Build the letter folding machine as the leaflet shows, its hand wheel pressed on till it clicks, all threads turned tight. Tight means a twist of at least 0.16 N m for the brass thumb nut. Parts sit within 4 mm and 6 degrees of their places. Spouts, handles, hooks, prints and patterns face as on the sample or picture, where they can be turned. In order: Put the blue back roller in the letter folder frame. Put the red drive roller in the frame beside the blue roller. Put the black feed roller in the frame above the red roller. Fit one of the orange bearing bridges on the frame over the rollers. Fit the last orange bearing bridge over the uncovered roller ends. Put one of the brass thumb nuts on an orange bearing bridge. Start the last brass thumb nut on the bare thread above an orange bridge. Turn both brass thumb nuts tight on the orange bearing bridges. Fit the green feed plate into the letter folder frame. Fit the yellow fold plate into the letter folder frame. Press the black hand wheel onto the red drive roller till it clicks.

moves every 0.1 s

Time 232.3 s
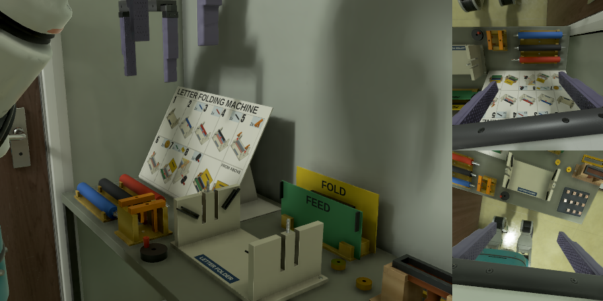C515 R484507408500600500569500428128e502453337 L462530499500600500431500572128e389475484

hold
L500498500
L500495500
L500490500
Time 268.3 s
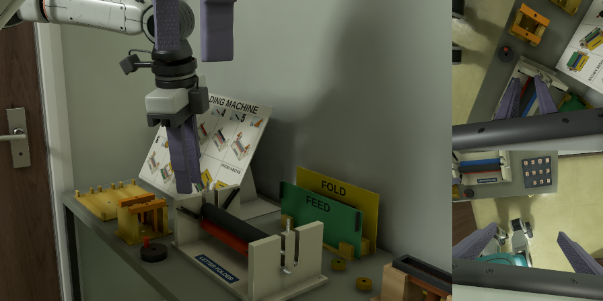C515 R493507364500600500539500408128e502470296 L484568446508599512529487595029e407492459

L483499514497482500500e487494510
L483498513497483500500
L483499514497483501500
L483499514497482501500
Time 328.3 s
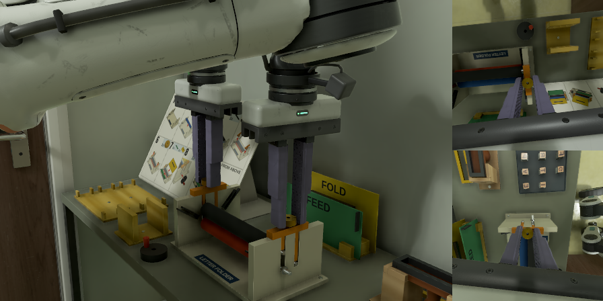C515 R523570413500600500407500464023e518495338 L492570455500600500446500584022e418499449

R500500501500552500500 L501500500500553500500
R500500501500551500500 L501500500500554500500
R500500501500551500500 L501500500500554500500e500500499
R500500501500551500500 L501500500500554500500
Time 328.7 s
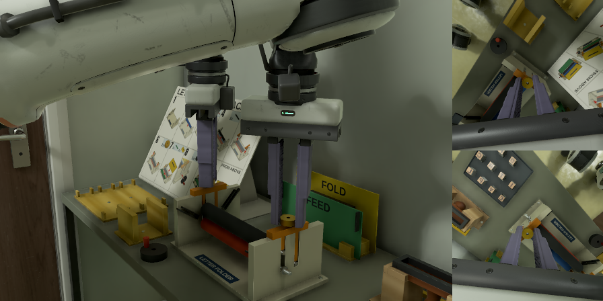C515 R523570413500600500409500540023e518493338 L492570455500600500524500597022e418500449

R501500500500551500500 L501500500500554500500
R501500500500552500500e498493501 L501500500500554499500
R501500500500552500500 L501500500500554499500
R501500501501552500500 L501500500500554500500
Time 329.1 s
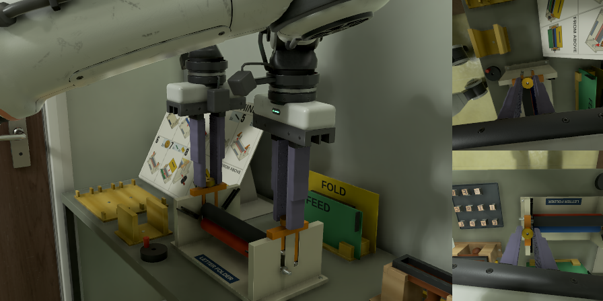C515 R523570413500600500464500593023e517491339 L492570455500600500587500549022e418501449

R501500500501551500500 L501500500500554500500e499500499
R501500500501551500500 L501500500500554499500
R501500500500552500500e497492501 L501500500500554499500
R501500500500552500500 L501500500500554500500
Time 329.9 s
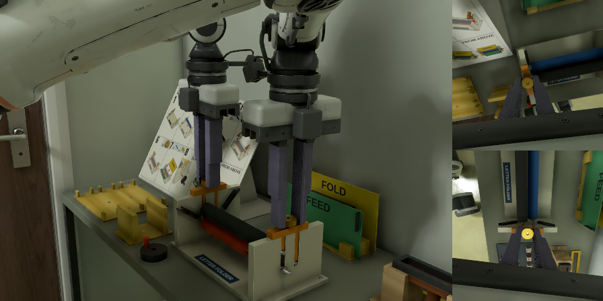C515 R523570413500600500589500546023e515486340 L493570455500600500553500415022e418503449

R501500500500530499500 L500500500500531499500
L500500500500511500500
hold
hold
R501500500500500500510 L500500500500500500510
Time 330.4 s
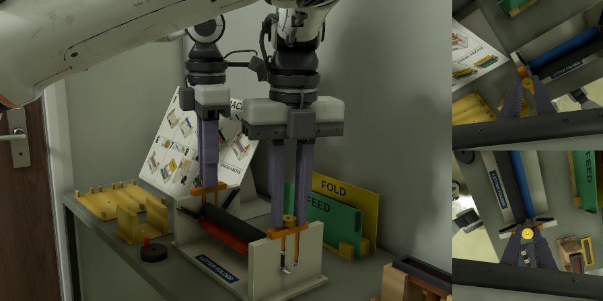C515 R523570413500600500598500521023e515485340 L493570455500600500527500404022e417503450

R501500500500500500509
hold
hold
R499501500500496500500 L500500500500496500500
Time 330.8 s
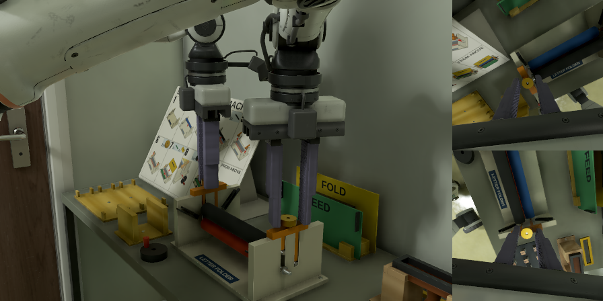C515 R523570413500600500598500521032e515485340 L493570455500600500527500404032e417503450

R499501500500478500500 L500500500500477500500
R499500500500459500500e501502499 L500500500500457500500e500497499
R500500500500451500500 L500500500500448500500
R500499500500449500500 L500500500500447500500
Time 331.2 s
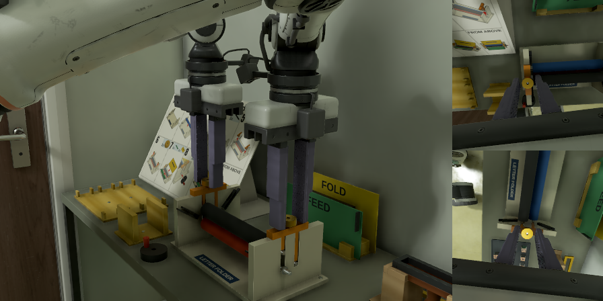C515 R523570413500600500575500566032e515486340 L493570455500600500572500431032e418502450

R500500499500448500500 L500501499499446500500e499498500
R500500500500448500500 L500500500500446500500
R500500500500449500500 L500499500500446500500
R500500500500449500500 L500500500500446500500e500497499
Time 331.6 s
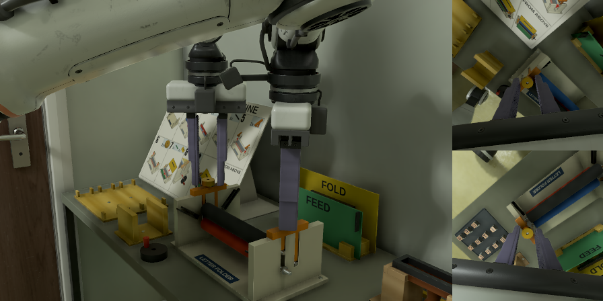C515 R523570413500600500506500600032e517489339 L493570454500600500600500506032e418502450

R500500500500449500500 L500501501500446500500
R500501500500448500500 L500500500500447500500
R500500500501448500500e501503498 L500500500500447500500
R500500500501449500500 L500500500500446500500e501496498
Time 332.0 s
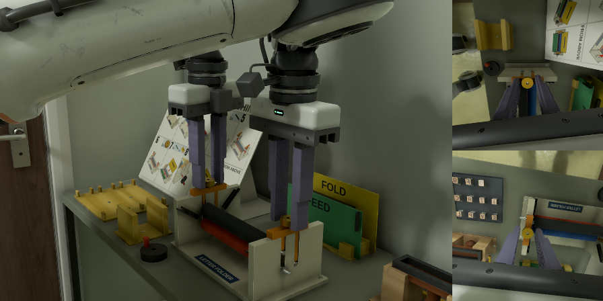C515 R523570413500600500434500575032e517492339 L493570455500600500565500576032e418501449

R500500500500449500500 L500499500500446500500
R500500500500449500500 L500499500499446500500
R500500500500449500500 L500501500499446500500
R500500500500448500500 L500500500500446500500e500497499
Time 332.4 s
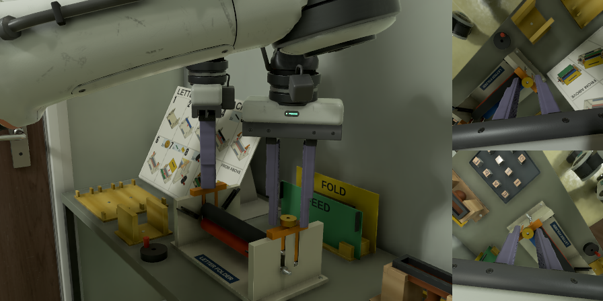C515 R523570413500600500400500507032e518494338 L493570455500600500488500599032e418501449

R500500500500448500500 L500500499500447500500
R500500500500449500500 L500500500500447500500e500495498
R500500500500449500500 L500500500500446500500
R500500500500448500500e500501500 L500499500500446500500
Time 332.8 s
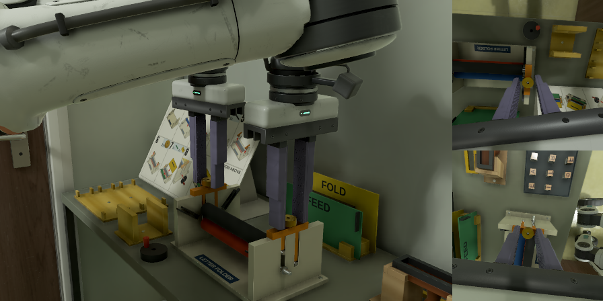C515 R523570413500600500424500435032e518496338 L493570455500600500420500560032e418499448

R500500500500448500500 L500500500499446500500
R500500500500449500500 L500500500499446500500
R500500500500449500500 L500500500500446500500e499496499
R500500500500449500500 L500500500500447500500
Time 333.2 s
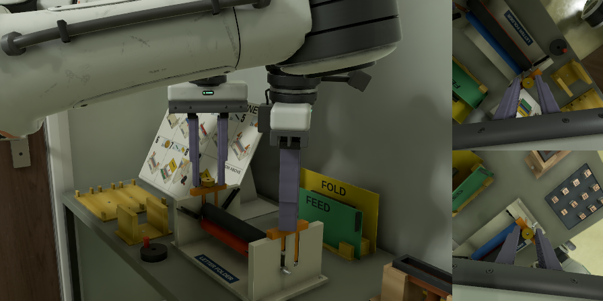C515 R523570413500600500492500400032e519497338 L493570455500600500402500482032e418498448

R500500500500448500500 L500500500500447500500
R500500500500452500500 L500500500500450500500e500495498
R500500500500470500500 L500500500500469500500
L500499500500489500500
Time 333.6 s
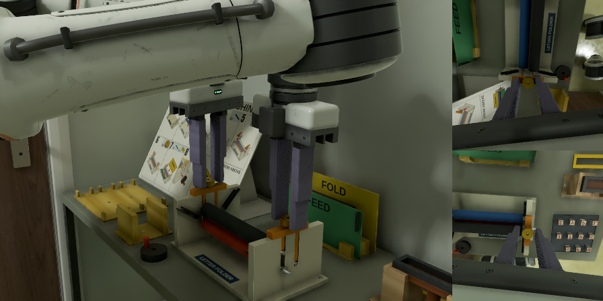C515 R523570413500600500554500416032e519499338 L493570455500600500434500425032e418496447

hold
R500500500500500500482 L500501500500500500481
hold
hold
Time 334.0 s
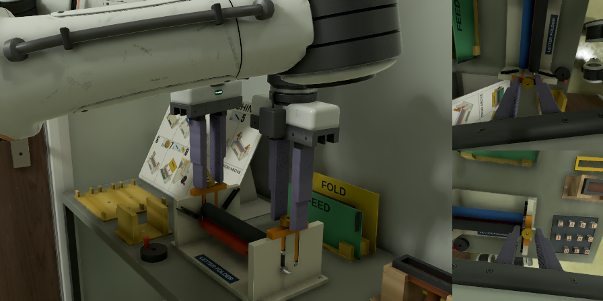C515 R523570413500600500555500417032e519499338 L493570455500600500435500424032e418497447

hold
hold
hold
R500500500500504500500 L500500500500504500500
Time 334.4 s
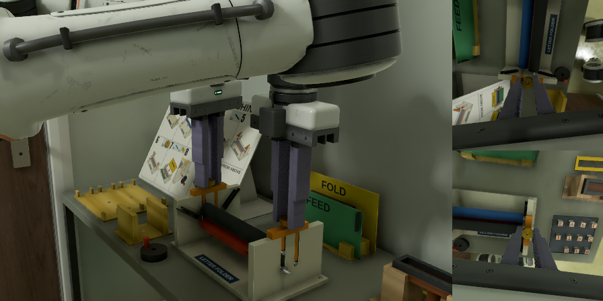C515 R523570413500600500555500417021e519499338 L493570455500600500435500424021e418497447

R500500500500522500490e499495501 L500500500500523500500
R500500500500541500500 L500500500500543500500
R500500500500549500500 L500500500500551500500
R500500500500550500500 L500500500500553499500
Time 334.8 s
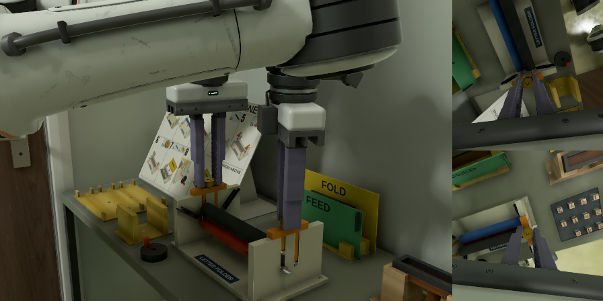C515 R523570413500600500507500400021e519497338 L493570455500600500405500468021e418498448

R500500500500551500500 L500500500500553499500e499499502
R500500500500551500500e499495502 L501500500500553500500
R500500500500551500500 L501500500500553500500
R500500500500551500500 L501500500500554499500
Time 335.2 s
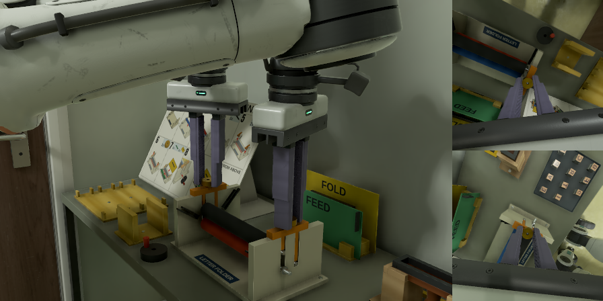C515 R523570413500600500435500424021e518496338 L492570455500600500411500546021e418498448

R500500500500550500500 L501500500500554499500
R500500500500550500500e498493502 L501500500500553500500
R500500500500551500500 L501500500500553500500
R500500500500551500500 L501500500500554499500e499499502
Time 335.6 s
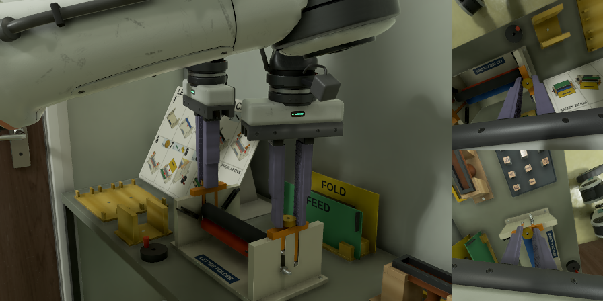C515 R523570413500600500400500490021e518494338 L492570455500600500472500596021e418500449

R500500501500551500500 L501500500500554499500
R500500501500551500500 L501500500500553500500
R501500500500551500500 L501500500500553500500
R501500500500551500500 L501500500500554500500e499500500
